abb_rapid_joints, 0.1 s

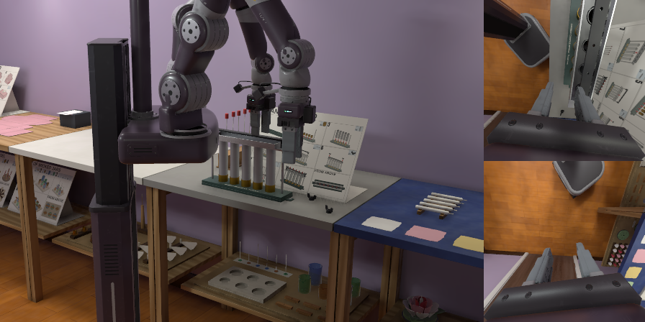R joints 40 22 -13 133 0 38 -15, 299 -389 315, 0 0 -100, 42 91 0, 47. L joints 11 4 29 127 -2 19 -54, 305 237 236, -1 1 -100, 71 70 0, 42. Torso joints 810. Base. Camera 66 -1661 649, 9 96 -26, 100 -9 1
T_ROB_R: MoveAbsJ [39.8,22.3,-13.5,133.4,-0.1,38.0,-15.0], vmax, fine, tool0;
T_ROB_R: g_MoveTo 46.7;
T_ROB_L: MoveAbsJ [10.7,4.4,29.5,127.1,-2.2,19.5,-53.9], vmax, fine, tool0;
T_ROB_L: g_MoveTo 42.2;
Set_torso [809.8];
Set_base [0.0,0.0,0.0];

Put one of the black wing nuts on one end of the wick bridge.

T_ROB_R: MoveAbsJ [39.8,22.4,-13.5,133.4,0.0,38.0,-15.1], vmax, fine, tool0;
T_ROB_L: MoveAbsJ [0.2,10.5,30.0,121.1,-0.2,18.4,-49.7], vmax, fine, tool0;
